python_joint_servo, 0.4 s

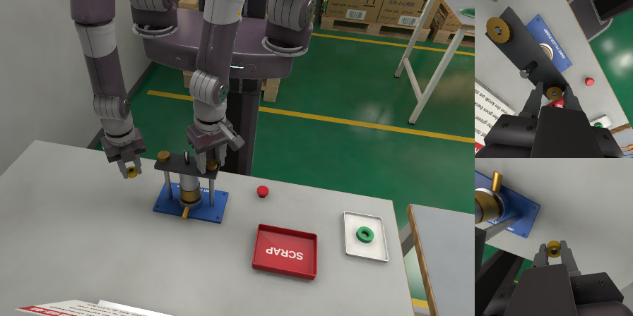R joints -4 47 23 104 -1 7 -33, 397 -169 931, -1 0 -100, 62 -79 -1, 27. L joints -22 35 20 107 0 18 -116, 396 56 1012, 0 0 -100, -68 73 0, 42. Torso joints 867. Base. Camera 933 195 1596, -69 -9 -71, -18 98 5
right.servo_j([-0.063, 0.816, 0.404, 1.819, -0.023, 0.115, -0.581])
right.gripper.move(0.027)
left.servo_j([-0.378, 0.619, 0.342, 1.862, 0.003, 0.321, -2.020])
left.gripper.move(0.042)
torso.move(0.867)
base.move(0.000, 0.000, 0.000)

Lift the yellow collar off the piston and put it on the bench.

right.servo_j([-0.043, 1.016, 0.544, 1.552, -0.191, 0.033, -0.442])
right.gripper.move(0.000)
left.servo_j([-0.378, 0.622, 0.345, 1.861, 0.007, 0.313, -2.022])
